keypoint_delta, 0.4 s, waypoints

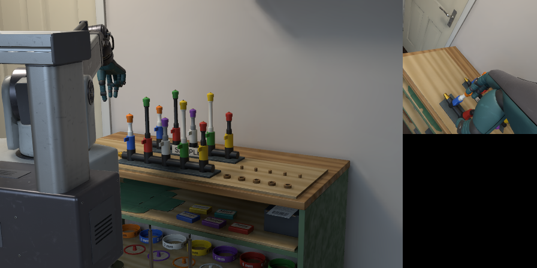R -312 276 1765, -1 100 1, 25 -1 97, 50, tips 15 15 122, 24 80 123, 6 80 122, -9 31 78, -18 32 70. Base. Camera 1384, 0 23 97, 100 1 0

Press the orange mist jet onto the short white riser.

R493505489501499502498500493t500500500i500499500m500500500r500500500l500500500 B500500500
